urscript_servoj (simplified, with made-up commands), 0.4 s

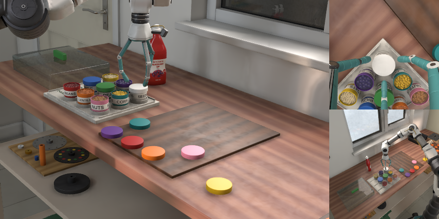R joints -28 123 -10 90 -53 54 35, 449 -539 1026, 0 1 -100, -74 67 0, 74, tips 0 -43 199, 38 22 199, -37 22 199. Torso joints 459. Base. Camera -1264 -364 1603, 92 -14 -37, -14 -99 2
servoj([-0.4824, 2.1538, -0.1732, 1.5641, -0.9324, 0.9447, 0.6153])
rq_move(148)
set_thumb([0.000, -0.043, 0.199])
set_index([0.038, 0.022, 0.199])
set_middle([-0.037, 0.022, 0.199])
set_torso([0.459])
set_base([0.000, 0.000, 0.0000])

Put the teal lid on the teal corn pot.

servoj([-0.4811, 2.1606, -0.1724, 1.5713, -0.9334, 0.9430, 0.6239])
rq_move(147)
set_index([0.038, 0.021, 0.199])
set_base([0.060, 0.077, -0.1304])
